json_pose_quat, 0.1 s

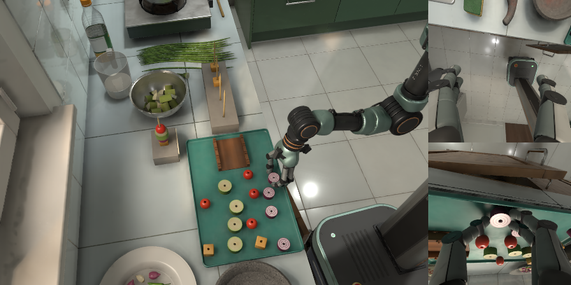R 477 -186 24, 29 12 -95, -18 98 7, 31, tips 0 -25 145, 12 24 147, -12 23 147. L 411 363 277, 0 0 -100, 0 -100 0, 126, tips 0 75 145, 12 -74 147, -12 -74 147. Base. Camera 768 300 1014, -12 -55 -82, -97 25 -3
{"right": {"position": [0.477, -0.186, 0.024], "rotation": [0.153, -0.082, 0.984, 0.047], "gripper": 0.031, "thumb": [0.000, -0.025, 0.145], "index": [0.012, 0.024, 0.147], "middle": [-0.012, 0.023, 0.147]}, "left": {"position": [0.411, 0.363, 0.277], "rotation": [0.001, 1.000, 0.000, -0.001], "gripper": 0.126, "thumb": [0.000, 0.075, 0.145], "index": [0.012, -0.074, 0.147], "middle": [-0.012, -0.074, 0.147]}, "base": [0.000, 0.000, 0.000]}

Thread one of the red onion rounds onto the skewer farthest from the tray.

{"right": {"position": [0.477, -0.191, 0.046], "rotation": [0.154, -0.083, 0.984, 0.045], "thumb": [0.000, -0.026, 0.145], "index": [0.012, 0.019, 0.147], "middle": [-0.012, 0.023, 0.146]}, "left": {"position": [0.411, 0.363, 0.278]}}
